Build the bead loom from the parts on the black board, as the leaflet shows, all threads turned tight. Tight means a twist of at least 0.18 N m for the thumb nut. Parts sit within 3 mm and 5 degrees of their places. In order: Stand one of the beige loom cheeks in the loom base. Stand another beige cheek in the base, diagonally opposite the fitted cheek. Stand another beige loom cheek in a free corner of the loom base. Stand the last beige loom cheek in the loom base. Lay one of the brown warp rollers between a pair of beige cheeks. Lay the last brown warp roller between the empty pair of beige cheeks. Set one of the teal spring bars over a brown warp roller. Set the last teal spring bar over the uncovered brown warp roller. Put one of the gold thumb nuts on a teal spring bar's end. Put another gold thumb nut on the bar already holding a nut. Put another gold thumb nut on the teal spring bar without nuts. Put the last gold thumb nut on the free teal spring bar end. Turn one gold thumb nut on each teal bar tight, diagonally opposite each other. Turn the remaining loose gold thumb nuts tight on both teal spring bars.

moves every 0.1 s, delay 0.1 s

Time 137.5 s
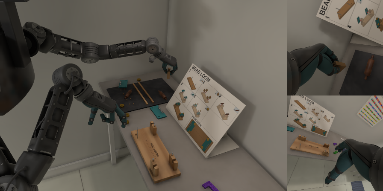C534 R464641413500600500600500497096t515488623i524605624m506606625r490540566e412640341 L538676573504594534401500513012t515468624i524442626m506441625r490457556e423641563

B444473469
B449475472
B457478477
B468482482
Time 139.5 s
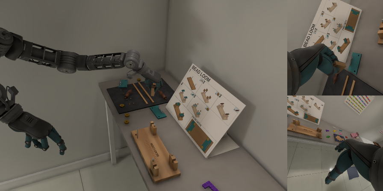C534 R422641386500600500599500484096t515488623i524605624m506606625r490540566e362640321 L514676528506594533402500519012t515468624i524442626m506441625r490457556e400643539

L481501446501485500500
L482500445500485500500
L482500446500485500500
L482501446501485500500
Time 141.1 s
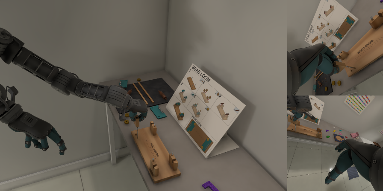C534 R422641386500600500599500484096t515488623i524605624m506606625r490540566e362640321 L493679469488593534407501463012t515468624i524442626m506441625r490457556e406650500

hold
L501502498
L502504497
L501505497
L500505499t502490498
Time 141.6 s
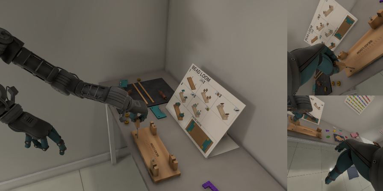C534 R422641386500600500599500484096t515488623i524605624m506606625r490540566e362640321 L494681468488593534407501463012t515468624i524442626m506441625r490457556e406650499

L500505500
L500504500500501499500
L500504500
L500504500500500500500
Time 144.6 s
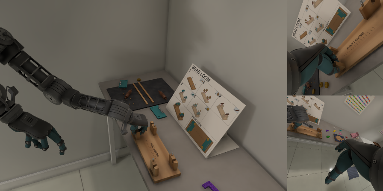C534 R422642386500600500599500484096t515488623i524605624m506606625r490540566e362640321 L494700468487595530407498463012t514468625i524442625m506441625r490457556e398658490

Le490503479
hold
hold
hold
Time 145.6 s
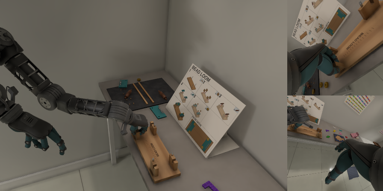C534 R422641386500600500599500484096t515488623i524605624m506606625r490540566e362640321 L494700468487595530407498463018t514471625i524439626m507438626r490457556e395659484

Lt501510500i500487500m500488500r500502506
Lr500502506
Lr500501505
Lr500500504
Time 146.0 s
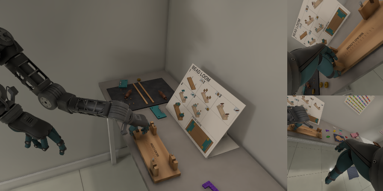C534 R422641386500600500599500484096t515488623i524605624m506606625r490540566e362640321 L494700468487595530407498463042t515482625i524425626m507425626r490460562e395659484

hold
hold
hold
hold
Le502500505
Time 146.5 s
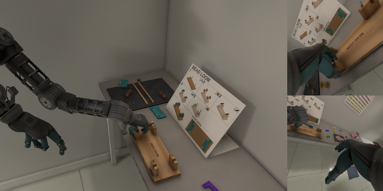C534 R422641386500600500599500484096t515488623i524605624m506606625r490540566e362640321 L494700468487595530407498463043t515482625i524424626m507425626r490460566e395659484

hold
L500495501e504498509
L499483501e508496514
L499472506499501500500e510495524
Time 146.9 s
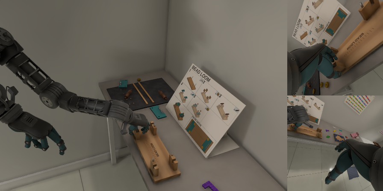C534 R422641386500600500599500484096t515488623i524605624m506606625r490540566e362640321 L494698468487595530407498463043t515482625i524424626m507425626r490460566e396659486

L498465519498503500500e509497538
L495469533497506501500e506499552
L492484545495509502500e495505557
L490497552494510502500e484510554
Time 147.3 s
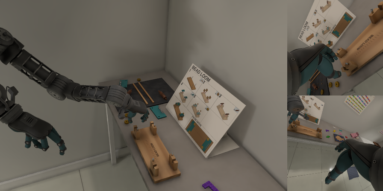C534 R422642386500600500599500484096t515488623i524605624m506606625r490540566e362640321 L492686477489595528405497469043t515482625i524424626m507425626r490460566e399658501

L490503555494510501500
L491503556494511501500
L492503556494511502500
L491503556494510502500
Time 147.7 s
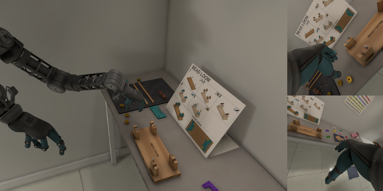C534 R422641386500600500599500484096t515488623i524605624m506606625r490540566e362640321 L488686503491598520401493487043t515482625i524424626m507425626r490460566e388662526

L491504555494510502500
L491504555495510502500
L492503555495511503500
L492503555495511503500
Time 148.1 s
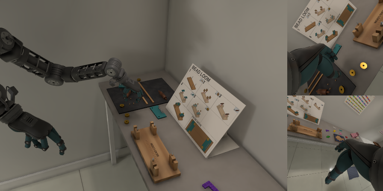C534 R422641386500600500599500484096t515488623i524605624m506606625r490540566e362640321 L484688525490599514401490503043t515482625i524424626m507425626r490460566e380660541

L492503555495510503500
L491504555495510503500
L491504555495510503500
L492504554495510503500
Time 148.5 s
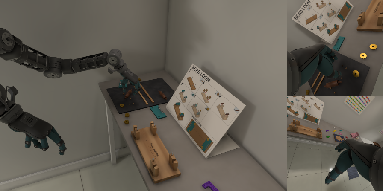C534 R422641386500600500599500484096t515488623i524605624m506606625r490540566e362640321 L481689545489599509402487517043t515482625i524424626m507425626r490460566e376656550

L492507552495510503500
L493510542496508503500
L496513524498505502500
L499514508
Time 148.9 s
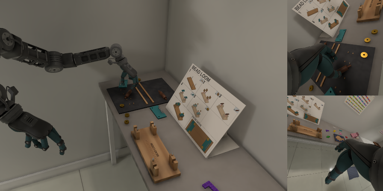C534 R422641386500600500599500484096t515488623i524605624m506606625r490540566e362640321 L477692565485599504406485530043t515482625i524424626m507425626r490460566e375651556

L500511501
L499507501
L500503501
L500502500
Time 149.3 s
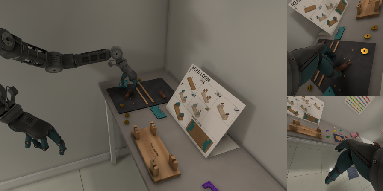C534 R422641386500600500599500484096t515488623i524605624m506606625r490540566e362640321 L477696566485599505406484531043t515482625i524424626m507425626r490460566e375651555

hold
hold
hold
L501508501500501500500
L501516501500503500500
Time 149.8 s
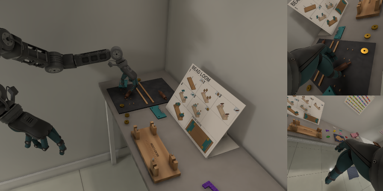C534 R422641386500600500599500484096t515488623i524605624m506606625r490540566e362640321 L477697566485599505406485531043t515482625i524424626m507425626r490460566e375651555

L500520501
L500519501
L500517501
L500514500
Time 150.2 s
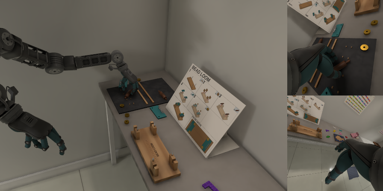C534 R422641386500600500599500484096t515488623i524605624m506606625r490540566e362640321 L477704566485599505407484533043t515482625i524424626m507425626r490460566e376652554

L500508500
hold
hold
hold
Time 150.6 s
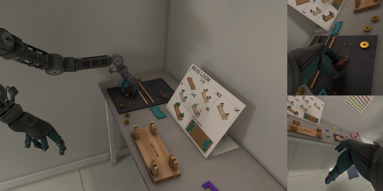C534 R422641386500600500599500484096t515488623i524605624m506606625r490540566e362640321 L478708566485599505407485533043t515482625i524424626m507425626r490460566e376653553

Lt500494500i500506500m499506500
hold
Li500506500m500506500
Lt500495500i500506500m500506500
Lt500495500i500506500m500506500
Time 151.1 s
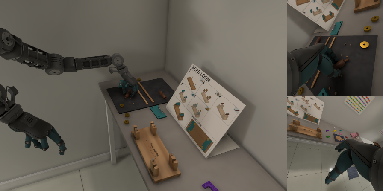C534 R422641386500600500599500484096t515488623i524605624m506606625r490540566e362640321 L477708566485599505407485533032t515477625i524430626m506430626r490460566e376653553

Lt500495500i500506500m500506500
Lt500495500i500506500m500506500
Lt500495500i500506500m500506500
Lt500495499i500506499m500502499
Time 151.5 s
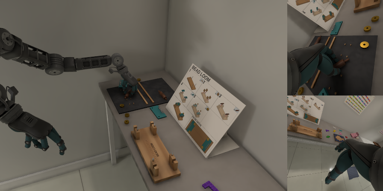C534 R422641386500600500599500484096t515488623i524605624m506606625r490540566e362640321 L478708566485599505407485533020t515472625i524437626m506437626r490460566e376653553

Lt500496499i500502499m500503498
Lt500492497i499503498m500505497r500500498
Lt501488496i499504498m500506497r500500497
Lt501489497
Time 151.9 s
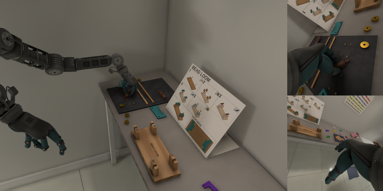C534 R422641386500600500599500484096t515488623i524605624m506606625r490540566e362640321 L478708566485599505407485533017t515471625i524439625m506438626r490460566e376653553

Li499505499r500500497
Lm499506498r500500497
hold
Lr500500497
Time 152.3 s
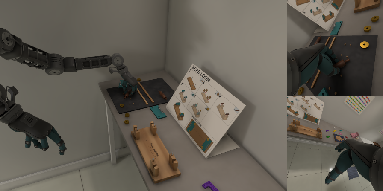C534 R422641386500600500599500484096t515488623i524605624m506606625r490540566e362640321 L478708566485599505407485533016t515470624i524439626m506439625r490460561e376653553

L500493499
L499481497500501500500r500499497
L499472487500502500500
L497471470500503499500
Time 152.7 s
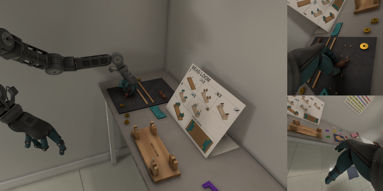C534 R422641386500600500599500484096t515488623i524605624m506606625r490540566e362640321 L477703565486599505407485534016t515470624i524439626m506439625r490459558e375652554

L496476455499504499500m500505498r500499499
L494481448499505499500
L495483447499505499500
L495484447499506499500r499499499
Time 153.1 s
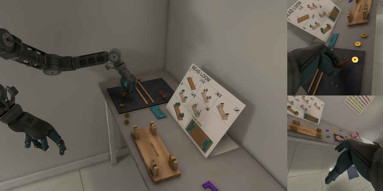C534 R422641386500600500599500484096t515488623i524605624m506606625r490540566e362640321 L476694550487599506409486539016t515470624i524439626m506439625r490458557e373654554

L495484447499506499500
L495484447499505498500
L495484447498505498500
L495484447498505499500
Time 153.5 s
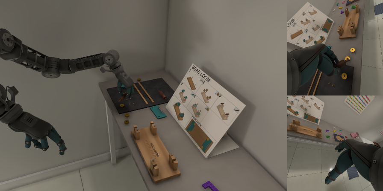C534 R422641386500600500599500484096t515488623i524605624m506606625r490540566e362640321 L474686525490599506412489547016t515470624i524439626m506439625r489457556e373658549

L495483447499506499500
L495483447499506499500
L495484447499505499500
L495484447499505499500e514506478
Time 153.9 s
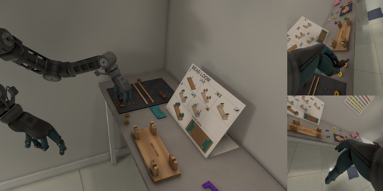C534 R422641386500600500599500484096t515488623i524605624m506606625r490540566e362640321 L472679502492600505416491554016t515470624i524439626m506439625r489457556e378660543

L495484447499505499500
L495484447498506498500
L495484447498506498500
L494483447498505499500
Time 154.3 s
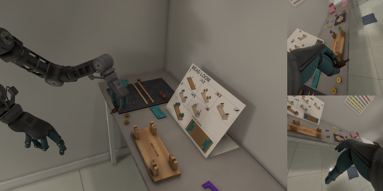C534 R422641386500600500599500484096t515488623i524605624m506606625r490540566e362640321 L470674483495600504420493559016t515470624i524439626m506439625r489457556e383661536

L495483447499505499500
L495484447499505499500
L495484447499505499500
L495484447498506499500
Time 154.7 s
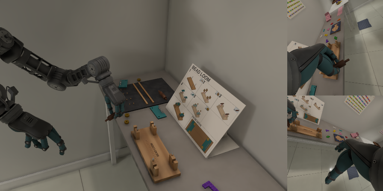C534 R422641386500600500599500484096t515488623i524605624m506606625r490540566e362640321 L468666458497600503425496566016t515470624i524439626m506439625r489457556e393660521

L495484447498506498500
L494484448499505498500
L494484448499505499500
L495484449499505499500e519483475
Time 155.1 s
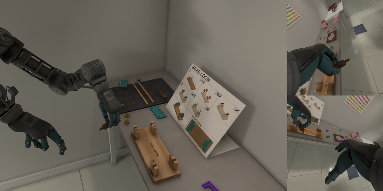C534 R422641386500600500599500484096t515488623i524605624m506606625r490540566e362640321 L466659435499600501430498572016t515470624i524439626m506439625r489457556e399657507

L496489457499504499500e520479489
L498497472499503499500e514484497
L499502486
L499502494
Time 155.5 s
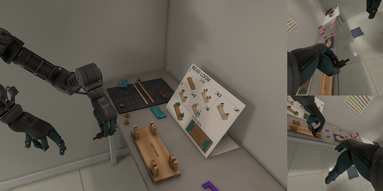C534 R423641386500600500599500484096t515488623i524605624m506606625r490540566e362640321 L464656420500600501434500576016t515470624i524439626m506439625r489457556e405651504

hold
hold
hold
L500500500
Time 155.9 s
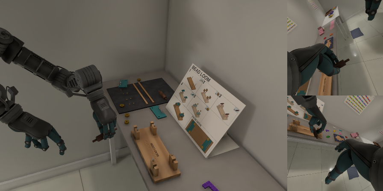C534 R422641386500600500599500484096t515488623i524605624m506606625r490540566e362640321 L464656419500600500435500576016t515470624i524439626m506439625r489457556e405651503

B500500499
B502501491
B506503476
B510506459
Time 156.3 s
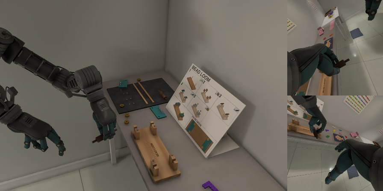C534 R422642385500600500598500482096t515488623i524605624m506606625r490540566e361640321 L464656417500600500436500577016t515470624i524439626m506439625r489457556e406651503

B513509445
B514511435
B515511430
B515512430
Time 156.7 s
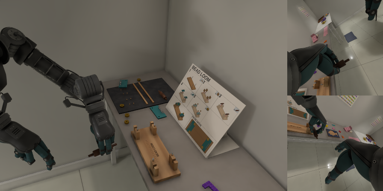C534 R416642370500600500593500464096t515488623i524605624m506606625r490540566e344640318 L464656393500600500451500587016t515470624i524439626m506439625r489457556e423651488

B513512435
B510511445
B507508459
B505505475
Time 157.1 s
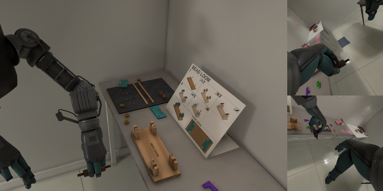C534 R409641359500600500586500449096t515488623i524605624m506606625r490540566e329640320 L460656374500600500466500594016t515470624i524439626m506439625r489457556e435651474

hold
hold
hold
Li499506498m500504499
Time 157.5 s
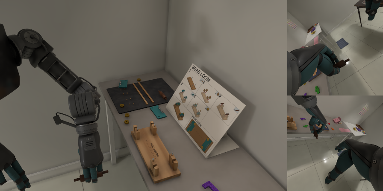C534 R408642358500600500585500448096t515488623i524605624m506606625r490540566e327640320 L459656372500600500468500595016t515470624i524439626m506439625r489457556e436651473

hold
hold
hold
L509504506500500501500
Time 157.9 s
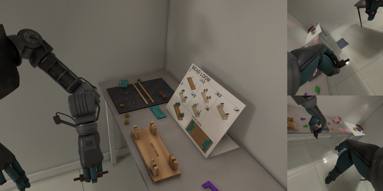C534 R408641358500600500585500448096t515488623i524605624m506606625r490540566e327640320 L459656372500600500468500595016t515470624i524439625m506439626r489457556e436651473

L520509513501500502500
L531515521501500502500
L536518525501501503500
L539519528502500503500
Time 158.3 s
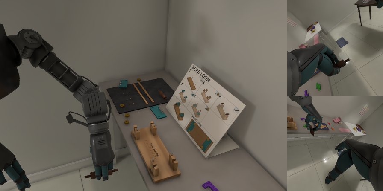C534 R408641358500600500585500448096t515488623i524605624m506606625r490540566e327640320 L468660379498600501468498595016t515470624i524439625m506439626r489457556e437651477

L540519528502500503500
L540519527502500503500
L540519527502500503500
L540519527502500503500
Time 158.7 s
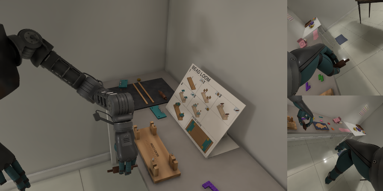C534 R408641358500600500585500448096t515488623i524605624m506606625r490540566e327640320 L487669392492600504469494595016t515470624i524439625m506439626r489457556e441650485

L540519528502500503500
L540519528502500503500
L540518528501501503500
L540519527501501503500
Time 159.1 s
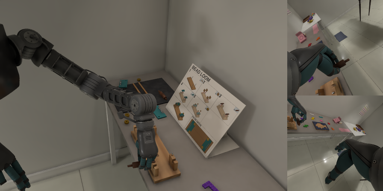C534 R408641358500600500585500448096t515488623i524605624m506606625r490540566e327640320 L501676402488599506469490595016t515470624i524439625m506439626r489457556e443647487

L540519527502500502500
L539518526502500502500
L536517525502500502500
L525514517
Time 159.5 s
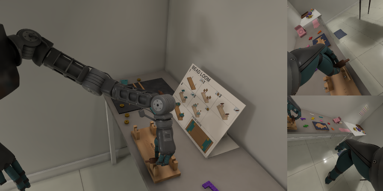C534 R408641358500600500585500448096t515488623i524605624m506606625r490540566e327640320 L519685415483598509471487595016t515470624i524439625m506439626r489457556e448638483

L513511509501500501500
L505508504
L503505502
L502503501
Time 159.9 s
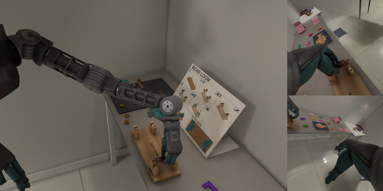C534 R408641358500600500585500448096t515488623i524605624m506606625r490540566e327640320 L523689417482598510471486595016t515470624i524439625m506439626r489457556e449634480

hold
hold
hold
L501502501501499496500
L501505502502498494500
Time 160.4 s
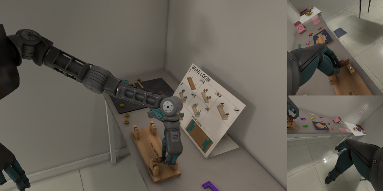C534 R408641358500600500585500448096t515488623i524605624m506606625r490540566e327640320 L523689417483598510471486595016t515470624i524439625m506439626r489457556e449635481

L500507502502498495500
L500507501
L501505500
L500504500
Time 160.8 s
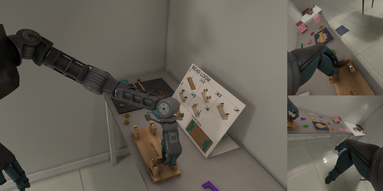C534 R408641358500600500585500448096t515488623i524605624m506606625r490540566e327640320 L523692418489599511468485593016t515470624i524439625m506439626r489457556e448638483

L500503500
L500505500
L500507500
L500509500
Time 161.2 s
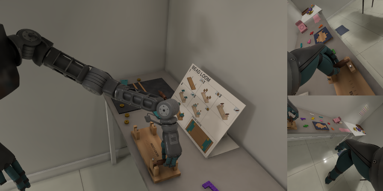C534 R408641358500600500585500448096t515488623i524605624m506606625r490540566e327640320 L523693418488599511468485594016t515470624i524439625m506439626r489457556e448638482

L500511500
L500511500
L500510500
L500509500
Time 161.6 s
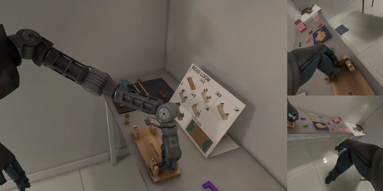C534 R408641358500600500585500448096t515488623i524605624m506606625r490540566e327640320 L523698418489599511468485594016t516471624i524439625m506439626r489457556e447639481

L500506500
L500503500
hold
hold
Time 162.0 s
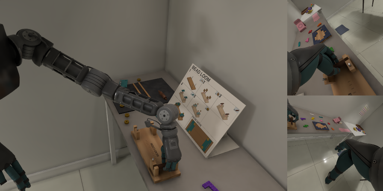C534 R408641358500600500585500448096t515488623i524605624m506606625r490540566e327640320 L524699418489599511468486594016t516471624i524440625m506439626r489457556e447638480

Lt501494499i500502499m500502499
Lt500499500i500500501m500500501
Lt500502500i500498500m500498500
Lt500504500i500496500m500495500
Lt500510499i500488499m500487499r500501502
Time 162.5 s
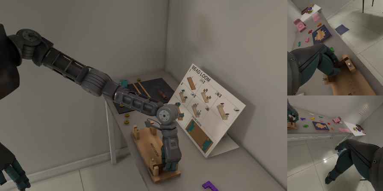C534 R408642358500600500585500448096t515488623i524605624m506606625r490540566e327640320 L524700418489599511468485594020t516473625i524439626m506438626r489457556e447639480

Lt500512500i500485500m500486500r501502506
Lt499506500i500489500m500490500r501503507
Li500496500m500497500r501502506
Lr500501505
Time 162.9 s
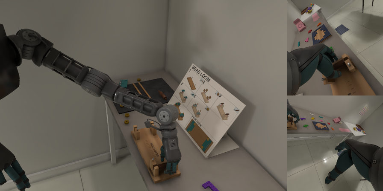C534 R408641358500600500585500448096t515488623i524605624m506606625r490540566e327640320 L523700418489599511468485594044t515483625i524424625m506424626r490460562e447639480

Lt500499500r500500503
hold
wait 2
L500499500
L500492500
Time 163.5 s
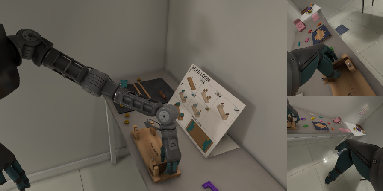C534 R408641358500600500585500448096t515488623i524605624m506606625r490540566e327640320 L523700418489599511468485594042t515482625i524425625m506425626r490460566e447639480

L500480500
L500467504500499500500
L501457510499497500500
L502458523499492499500
